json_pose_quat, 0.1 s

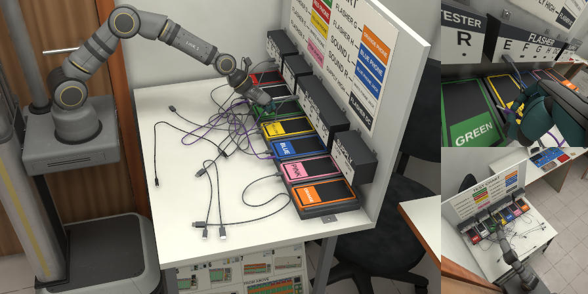R 660 -79 874, 34 21 -92, 54 -84 1, 0, tips 14 28 90, 16 45 92, 6 37 55. Base. Camera 253 -1234 1760, 16 74 -65, 97 -22 -1
{"arm": {"position": [0.660, -0.079, 0.874], "rotation": [0.052, -0.939, -0.276, -0.198], "gripper": 0.000, "thumb": [0.014, 0.028, 0.090], "index": [0.016, 0.045, 0.092], "middle": [0.006, 0.037, 0.055]}, "base": [0.000, 0.000, 0.000]}

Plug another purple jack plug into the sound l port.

{"arm": {"position": [0.663, -0.054, 0.888], "rotation": [0.044, -0.947, -0.214, -0.235], "thumb": [0.015, 0.032, 0.089], "index": [0.016, 0.041, 0.090], "middle": [0.006, 0.037, 0.056]}}
